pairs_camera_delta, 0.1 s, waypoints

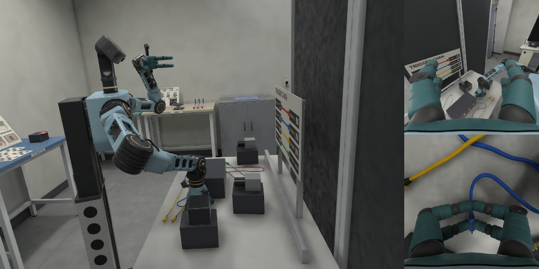R -9 324 1073, 9 96 26, 70 -25 67, 0, tips 19 -5 108, 19 6 109, -19 9 107, -19 -9 107. L -206 -337 1264, 57 24 -78, -82 25 -52, 112, tips 19 66 131, 19 -66 131, -19 -66 131, -19 66 131. Base. Camera 1434, -8 -96 -26

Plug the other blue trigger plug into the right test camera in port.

R: position x=+0 y=-28 z=-5 rotation rx=+0.1 ry=+0.0 rz=+0.1 thumb thumb_x=+0 thumb_y=+10 thumb_z=-9 index index_x=+0 index_y=-16 index_z=-15 middle middle_x=+0 middle_y=-15 middle_z=-12 ring ring_x=+0 ring_y=+15 ring_z=-12 | L: position x=+0 y=+0 z=+0 | base forward=+0 left=+0 turn_left=+0.0
